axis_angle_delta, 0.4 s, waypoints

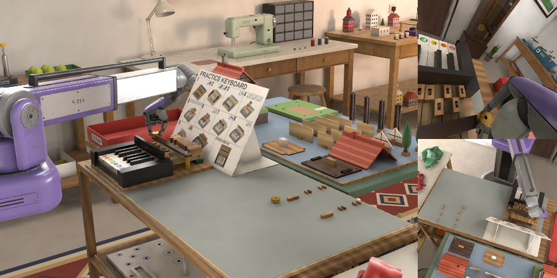R 596 478 93, 0 -1 -100, -80 60 0, 3, tips 14 31 121, 15 64 123, 6 33 81, -9 29 73, -16 31 63. Base. Camera -86 -1384 714, 41 86 -31, 90 -44 -4

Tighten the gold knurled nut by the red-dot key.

position: 0.0 0.0 0.1; rotation: 0.01 -0.01 -1.00 49.2; gripper: 0.0; thumb: 0.4 2.2 -0.8; index: 0.3 -2.2 -0.7; middle: 0.1 -0.1 -0.6; ring: 0.0 -0.2 -0.6; little: 0.1 -0.1 -0.4
base: 0.0 0.0 0.0
